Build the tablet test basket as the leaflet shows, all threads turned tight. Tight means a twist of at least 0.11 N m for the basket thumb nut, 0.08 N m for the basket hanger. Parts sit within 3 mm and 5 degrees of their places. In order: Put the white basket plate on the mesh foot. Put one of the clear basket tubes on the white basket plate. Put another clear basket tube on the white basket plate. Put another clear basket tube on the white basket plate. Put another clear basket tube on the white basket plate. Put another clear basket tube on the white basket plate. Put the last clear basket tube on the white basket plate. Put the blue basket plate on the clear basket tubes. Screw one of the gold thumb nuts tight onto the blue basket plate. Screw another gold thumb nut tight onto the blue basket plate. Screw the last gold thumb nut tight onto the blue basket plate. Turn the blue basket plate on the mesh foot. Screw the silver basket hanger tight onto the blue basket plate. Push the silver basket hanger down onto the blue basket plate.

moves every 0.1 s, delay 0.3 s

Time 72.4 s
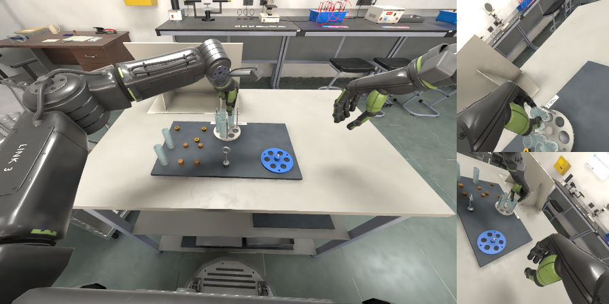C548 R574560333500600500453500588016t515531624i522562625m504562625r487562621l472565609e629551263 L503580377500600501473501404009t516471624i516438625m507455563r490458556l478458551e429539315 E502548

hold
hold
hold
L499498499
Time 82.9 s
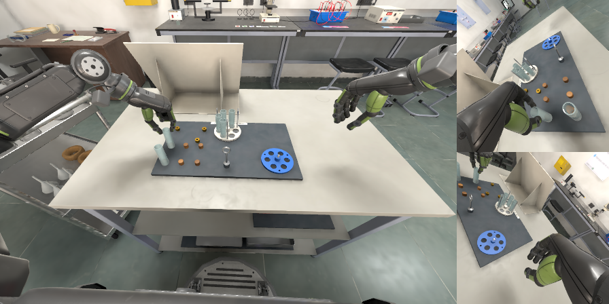C548 R575560333500600500453500588016t515531624i522562625m504562625r487562621l472565609e629550262 L450581351500600500406500465008t515470624i515436626m507456566r490459558l479460553e383551287 E502548

L509457502m500499499r499499499l500499499
L518467505e518481516
L532482510e523485520
L542494513e528489523
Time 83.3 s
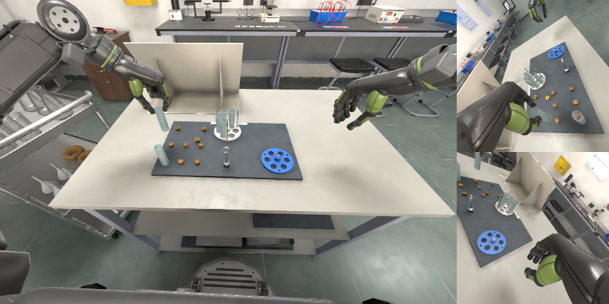C548 R575560333500600500453500588016t515531624i522562625m504562625r487562621l472565609e629550262 L450560351500600500406500465008t515470624i515436626m507456564r490458557l478459551e386544290 E502548

L548500515
L548500515
L548499515
L548499515
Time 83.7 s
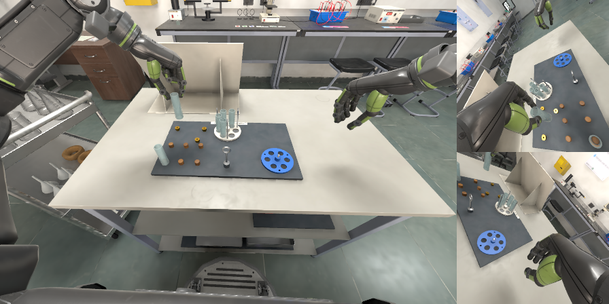C548 R575560333500600500453500588016t515531624i522562625m504562625r487562621l472565609e629550262 L465553356500600499406500465009t515470624i515436626m507455563r490458556l478458551e396537299 E502548

L547499514
L547499514e541493515
L547499515e545491513
L544499514
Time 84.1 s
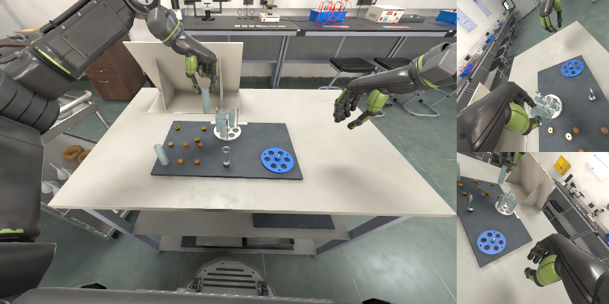C548 R575560332500600500453500588016t515531624i522562625m504562625r487562621l472565609e629550262 L486553363500600499406500465009t515470624i515436626m507455563r490458556l478458551e412535308 E502548

L530502509
L513505503
L502520500
L498535499
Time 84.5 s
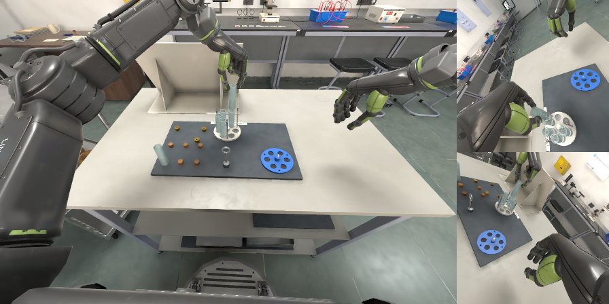C548 R575560332500600500453500588016t515531624i522562625m504562625r487562621l472565609e629550262 L505554369500600499406499465009t515470624i515436626m507455563r490458556l478458551e431532314 E502548

L498543499
L499541499e492520502
L500532498e493515500
L499521498e495511500
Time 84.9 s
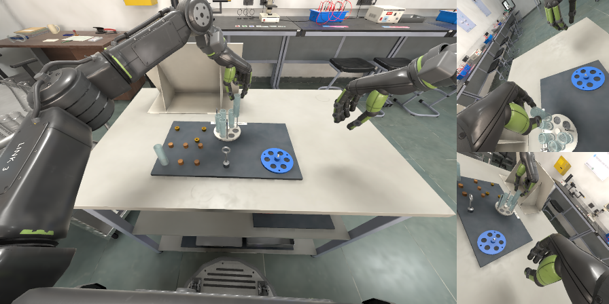C548 R574560332500600500453500588016t515531624i522562625m504562625r487562621l472565609e629550262 L507564370500600500406500465009t515470624i515436626m507455563r490458556l478458551e432537315 E502548

L499511498
hold
hold
hold
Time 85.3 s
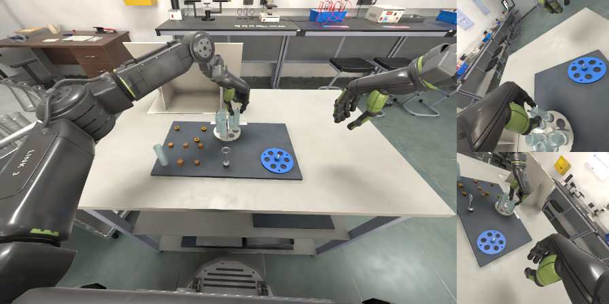C548 R574560332500600500453500588016t515531624i522562625m504562625r487562621l472565609e629550262 L507578370500600500406500465009t515470624i515436626m507455563r490458556l478458551e429544316 E502548

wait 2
L499500498
L499502498
L499502498
L499501499
L499500499
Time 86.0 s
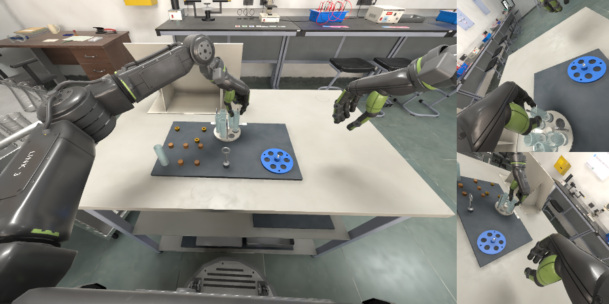C548 R574560332500600500453500588016t515531624i522562625m504562625r487562621l472565609e629550262 L507578370500600500406500465009t515470624i515436626m507455563r490458556l478458551e428545316 E502548

L499500498
L499500498
L499500499
L499502500
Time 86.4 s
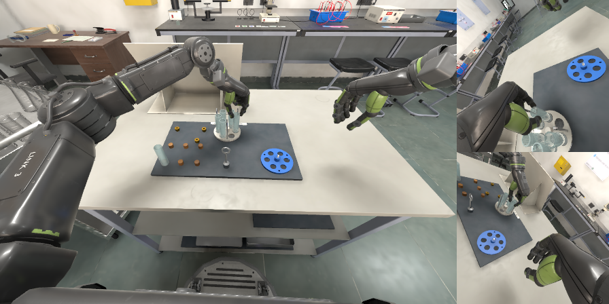C548 R574560332500600500453500588016t515531624i522562625m504562625r487562621l472565609e629550262 L507579370500600500406500465009t515470624i515436626m507455563r490458556l478458551e428546316 E502548

L499503499
L499502499
hold
hold
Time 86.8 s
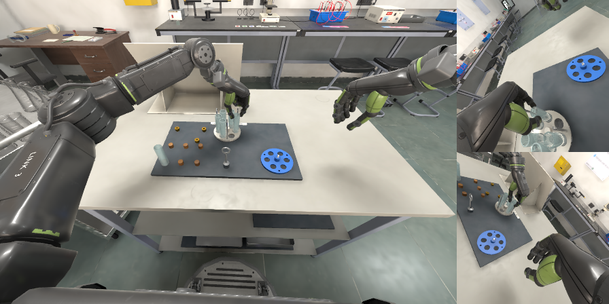C548 R574560332500600500453500588016t515531624i522562625m504562625r487562621l472565609e629550262 L507580370500600500406500465009t515470624i515436626m507455563r490458556l478458551e428546316 E502548

hold
Lt500494498i501506498r500499500
Lt500500501i500501500r500500499
Lt500502500i500498500r500501500
Lt500504500i500496500r500501500
Lt500505499i500494500m500500502r500501502l500501501
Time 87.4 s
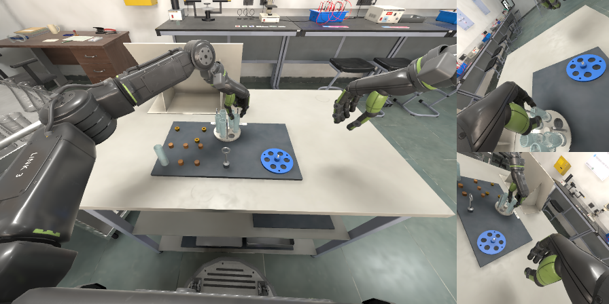C548 R574560332500600500453500588016t515531624i522562625m504562625r487562621l472565609e629550262 L507581370500600500406500465009t515470624i515436626m507455563r490458556l478458551e428546316 E502548

Lm500501506r500501503l501503503
Lr500501507l501502505
Lm499500506
Li500501499m499500505l500500502
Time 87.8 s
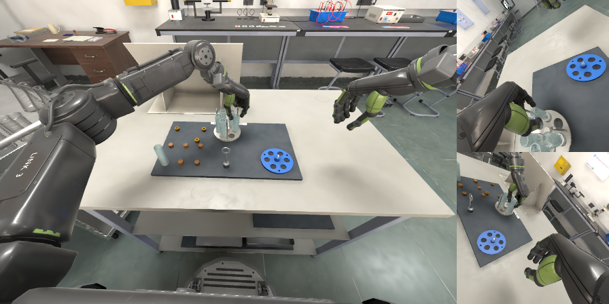C548 R574560332500600500453500588016t515531624i522562625m504562625r487562621l472565609e629550262 L507581370500600500406500465015t515474624i515432626m507455564r490459556l478459551e428546316 E502548

Lm500501504r500500502l500500502
L499494499i500501500m500500502r500500502
L499487499m500500502r500500502
L499477499r500500502l501500502
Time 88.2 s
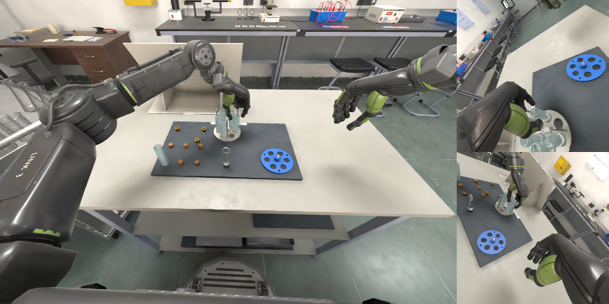C548 R574560332500600500453500588016t515531624i522562625m504562625r487562621l472565609e629550262 L508581370500600500406500465018t515476624i515430626m506456571r490460563l479461556e428547316 E502548

L499468499
L490471493500493500500t500501500i499499500
L473485483500479500500l500500501e464484488
L460496475500469500500i500499500e446486479
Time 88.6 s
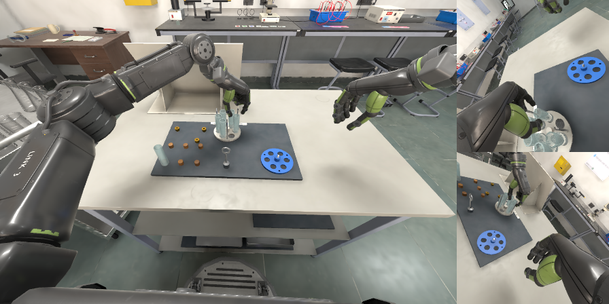C548 R574560332500600500453500588016t515531624i522562625m504562625r487562621l472565609e629550262 L507576370500600500406500465018t515476624i515430626m506457574r490460565l478461558e429544316 E502548

L456500472500467500500e451486477
L458499472500466500500e459485476
L460500473500466500500
L460500473499466500500
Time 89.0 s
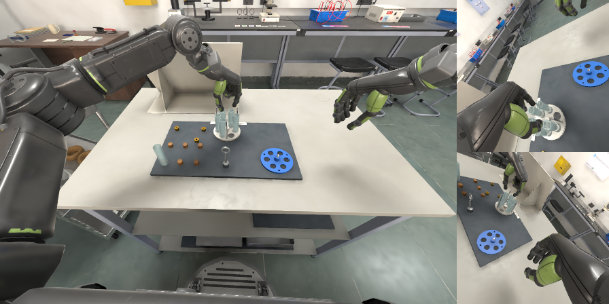C548 R574560332500600500453500588016t515531624i522562625m504562625r487562621l472565609e629550262 L498568364500600500419500442019t515477624i515429626m506457574r490460566l479461559e415537310 E502548

L459500473499466500500
L458500472499466500500
L458500472499466501500
L458500473499466501500e485492483
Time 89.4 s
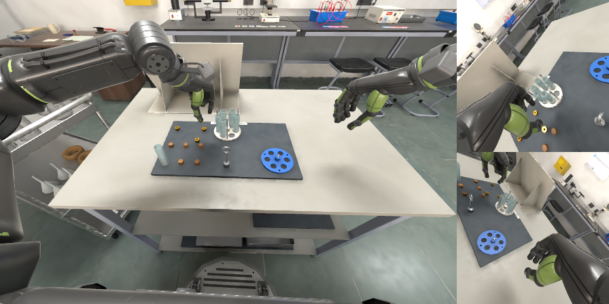C548 R575560333500600500453500588016t515531624i522562625m504562625r487562621l472565609e629550262 L480569353500600501457501410019t515477624i515429626m506457574r490460566l479461560e400532300 E502548

L458500473499466501500e486492483
L462503475499469501500
L467510478499473501500
L477511485499481501500
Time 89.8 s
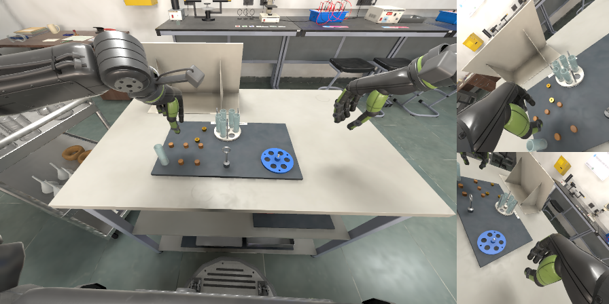C548 R575560333500600500453500588016t515531624i522562625m504562625r487562621l472565609e629550262 L463569341501600501506501400019t515477624i515429626m506457574r490460566l479461560e391530292 E502548

L489506493
L498500498
hold
L501499499500500500500
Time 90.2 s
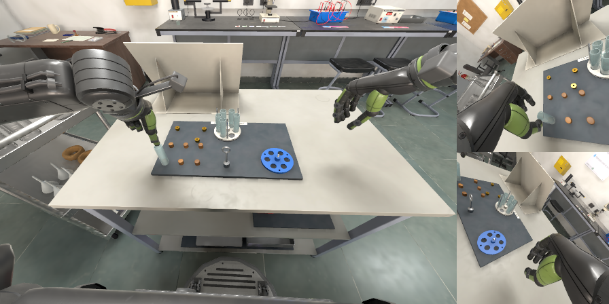C548 R575560333500600500453500588016t515531624i522562625m504562625r487562621l472565609e629550263 L449573333500600501543501410019t515477624i515429626m506457574r490460566l479461560e386530287 E502548

L500499499
hold
L499503499
L500511499
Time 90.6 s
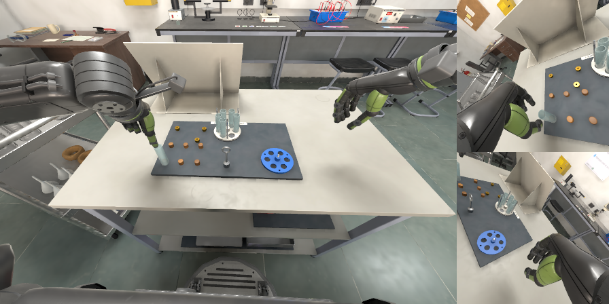C548 R575560333500600500453500588016t515531624i522562625m504562625r487562621l472565609e629550263 L449573332500600500545500411019t515477624i515429626m506457574r490460566l479461560e386530287 E502548

L500518499
L499520500
L499515500t500496501i499506500
hold
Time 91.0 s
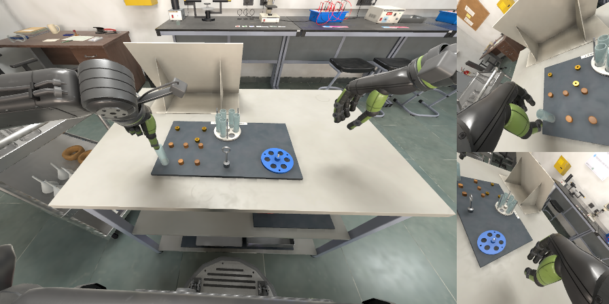C548 R575560333500600500453500588016t515531624i522562625m504562625r487562621l472565609e629550263 L449576332500600500545500411019t515477624i515429626m506457574r490460566l479461560e386531288 E502548

Lt500495500i500506500
L500499499t500494500i501507500
Lt500494500i501506500
Lt500498499i500503499
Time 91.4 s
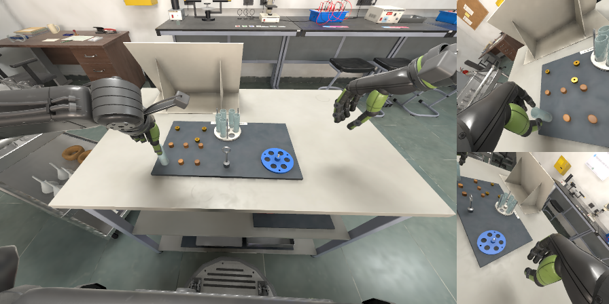C548 R575560333500600500453500588016t515531624i522562625m504562625r487562621l472565609e629550262 L449582332500600500545500411014t515474625i515434626m506457574r490460566l479461560e386534288 E502548

Lt501494498i501506498m500500499r500500499l500500499
Lt501490497i501510497m500500497r500500497l501500497
Lt501487496i502512496
Lt501488497m500500497r500500497l501499497
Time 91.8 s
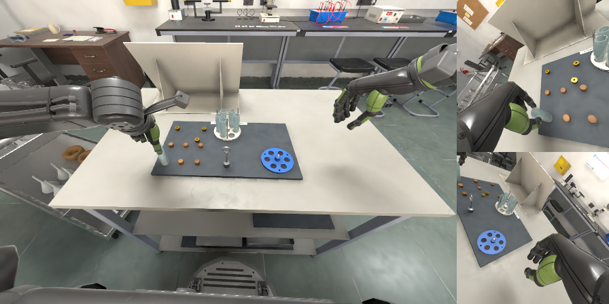C548 R575560333500600500453500588016t515531624i522562625m504562625r487562621l472565609e629550263 L449582332500600500545500411010t515472625i515436626m506457574r490460566l479461560e386534288 E502548

Lt501488497i502512496m500500497r500500497l501500498
Lm500500497l500500498
Lm500500497r500500497l500500498
hold
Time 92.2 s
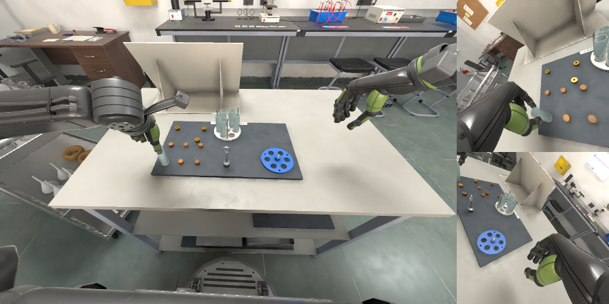C548 R575560333500600500453500588016t515531624i522562625m504562625r487562621l472565609e629550262 L449582332500600500545500411009t515471624i515438625m506456571r490460563l479460556e386534288 E502548

Lm500500497r500499497l500499498
L499488499
L499467499m500500497r500499498l500499498e502484496
L500451499e504477495
L500447499m500499497r500499499l500499499e505477495
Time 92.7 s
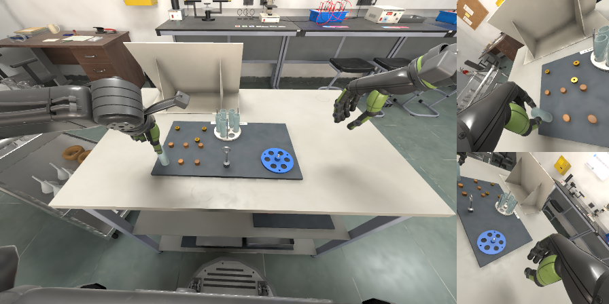C548 R575560333500600500453500588016t515531624i522562625m504562625r487562621l472565609e629550262 L449581332500600500545500411009t515471624i515438625m507456567r490460559l479460553e386534288 E502548

L505453502e510478500
L513463507e517475505
L525477513r499499499e526474512
L536489520e535479521
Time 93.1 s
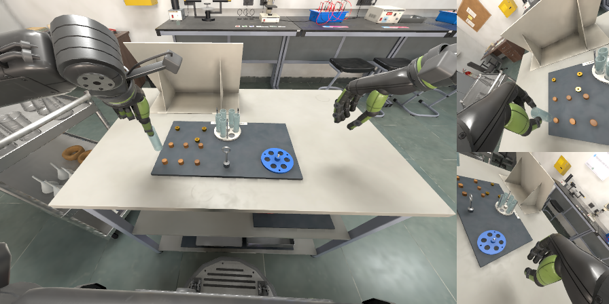C548 R575560333500600500453500588016t515531624i522562625m504562625r487562621l472565609e629550263 L449562333500600500545500411009t515471624i515438625m507456563r490459557l478459551e387526287 E502548

L543497524
L545501525
L544501524
L544499524
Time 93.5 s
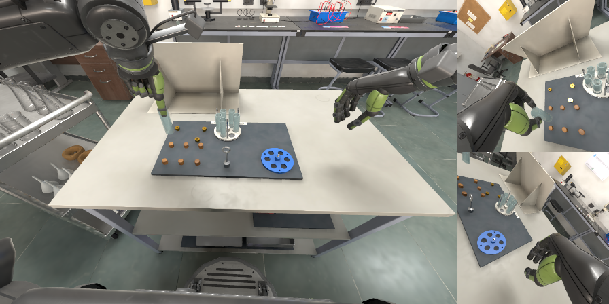C548 R575560333500600500453500588016t515531624i522562625m504562625r487562621l472565609e629550263 L461553339500600500545500411010t515471624i515438625m507455563r490458556l478458551e398516292 E502548

L544499523e546496518
L544500523e547497515
L544500524e549500513
L543499524e550503510
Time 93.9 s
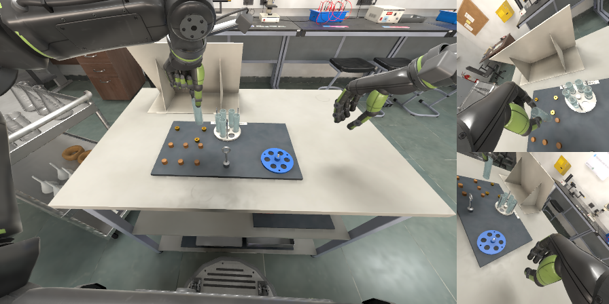C548 R575560333500600500453500588016t515531624i522562625m504562625r487562621l472565609e629550262 L481553350500600500545500411010t515471624i515438625m507455563r490458556l478458551e417514302 E502548

L534500519
L519502510
L506512504
L499528500
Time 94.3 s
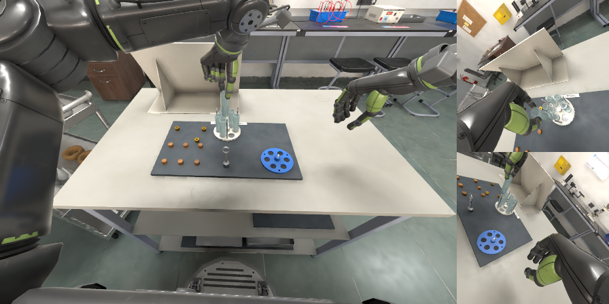C548 R574560332500600500453500588016t515531624i522562625m504562625r487562621l472565609e629550262 L500554361500600500545500411010t515471624i515438625m507455563r490458556l478458551e438513308 E502548

L498540499
L499543499
L499537498
L499527498
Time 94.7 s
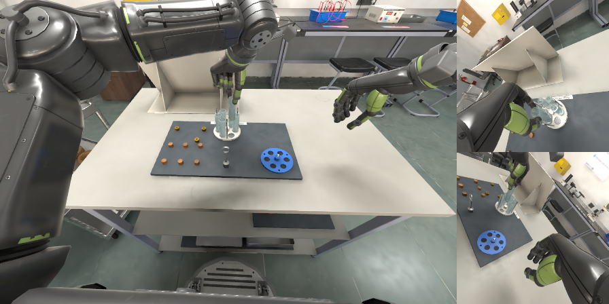C548 R574560332500600500453500588016t515531624i522562625m504562625r487562621l472565609e629550263 L503562363500600500545500411010t515471624i515438625m507455563r490458556l478458551e443517310 E502548

L499516498
L499506499
L499500499
hold
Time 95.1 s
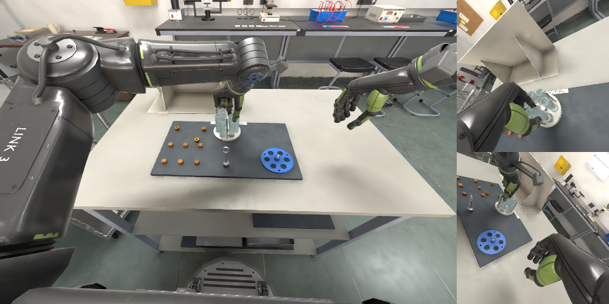C548 R574560332500600500453500588016t515531624i522562625m504562625r487562621l472565609e629550262 L503577363500600500545500411010t515471624i515438625m507455563r490458556l478458551e442525313 E502548

hold
L497500499
L496502499
L497502500
L499501500
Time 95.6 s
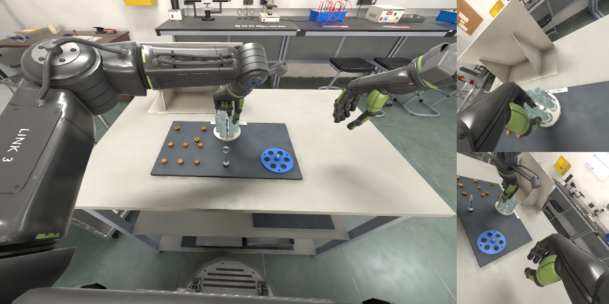C548 R574560332500600500453500588016t515531624i522562625m504562625r487562621l472565609e629550262 L503578363500600500545500411010t515471624i515438625m507455563r490458556l478458551e442526314 E502548

L499500499
L499501498
hold
L499501499
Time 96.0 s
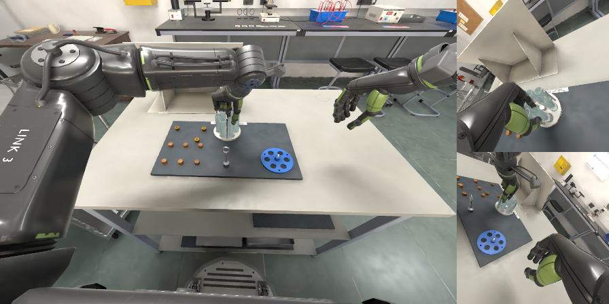C548 R574560332500600500453500588016t515531624i522562625m504562625r487562621l472565609e629550262 L502579363500600500545500411010t515471624i515438625m507455563r490458556l478458551e441527314 E502548

L499503499
L499505499
hold
L498504499
hold
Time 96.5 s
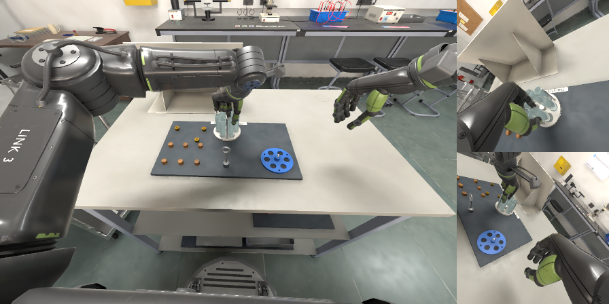C548 R574560333500600500453500588016t515531624i522562625m504562625r487562621l472565609e629550263 L502579363500600501545501411009t515471624i515438625m507455563r490458556l478458551e441527314 E502548

hold
L498501498
L498498498
L499496499
L499495499
L500495499
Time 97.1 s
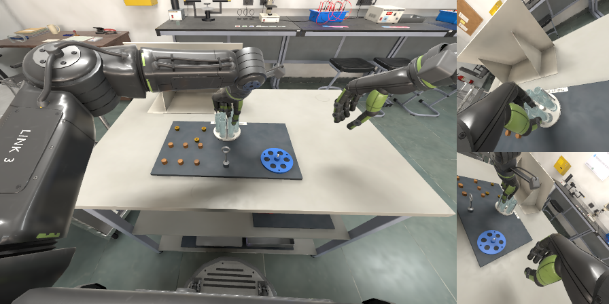C548 R574560333500600500453500588016t515531624i522562625m504562625r487562621l472565609e629550263 L502579363500600501545501411009t515471624i515438625m507455563r490458556l478458551e441527314 E502548

hold
L499498499
hold
hold
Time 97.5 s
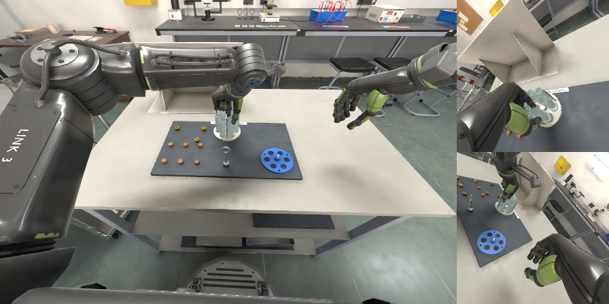C548 R574560332500600500453500588016t515531624i522562625m504562625r487562621l472565609e629550262 L502578363500600500545500411010t515471624i515438625m507455563r490458556l478458551e441526314 E502548

hold
L499501499
L499502500
L499502500
L499501500
L499501499
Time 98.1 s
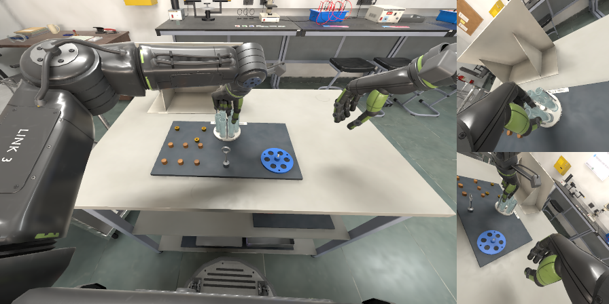C548 R574560332500600500453500588016t515531624i522562625m504562625r487562621l472565609e629550262 L502578363500600500545500411010t515471624i515438625m507455563r490458556l478458551e441527314 E502548

L498500498
L499499498
L500499499
hold
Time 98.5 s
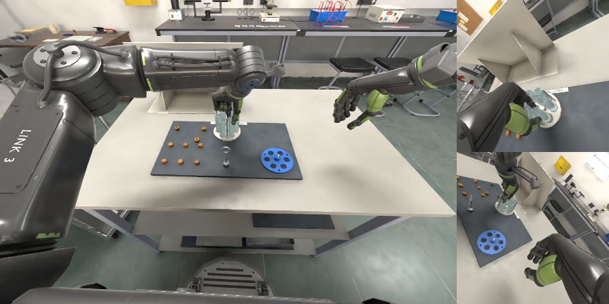C548 R574560332500600500453500588016t515531624i522562625m504562625r487562621l472565609e629550262 L502579363500600500545500411010t515471624i515438625m507455563r490458556l478458551e441527314 E502548

L499500500
L498499499
L497500498
L498501498
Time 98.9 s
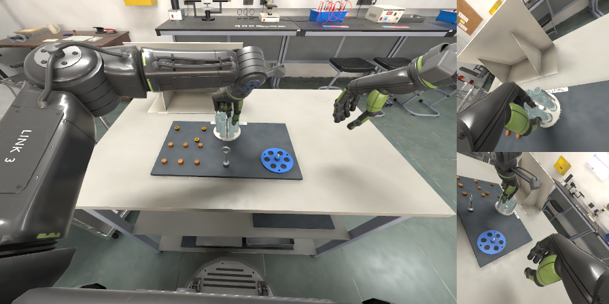C548 R574560332500600500453500588016t515531624i522562625m504562625r487562621l472565609e629550262 L502579363500600500545500411010t515471624i515438625m507455563r490458556l478458551e441527314 E502548

L499503499
L500502500
hold
hold
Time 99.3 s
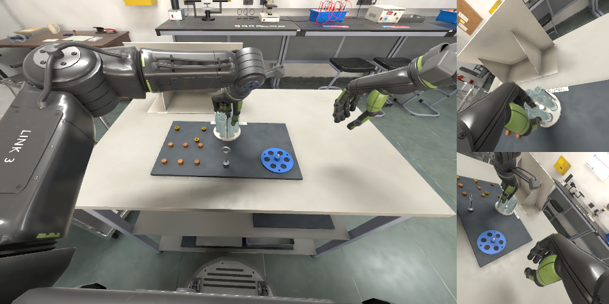C548 R574560332500600500453500588016t515531624i522562625m504562625r487562621l472565609e629550262 L502580363500600500545500411010t515471624i515438625m507455563r490458556l478458551e441528314 E502548

hold
Lt500493499i501505499
Lt501500500i500501500
Lt500502500i500498500
Lt500504500i500496500
Lt500504500i500494500m500500502r500501502l500501501
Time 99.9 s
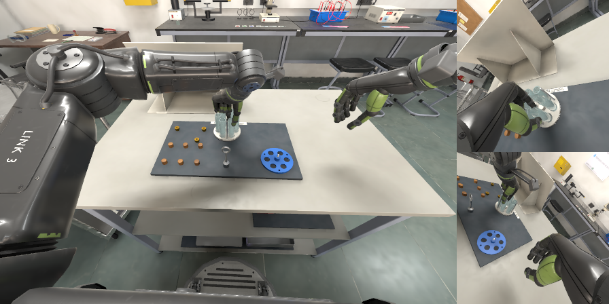C548 R574560333500600500453500588016t515531624i522562625m504562625r487562621l472565609e629550263 L502580363500600500545500411010t515472625i516438625m507455563r490458556l478458551e441528314 E502548

Li500494500m500503504l500502504
Lt500501500m500500506r500501506l500501503
Lm500500506r500501504l501501505
Lm500500506l501501504
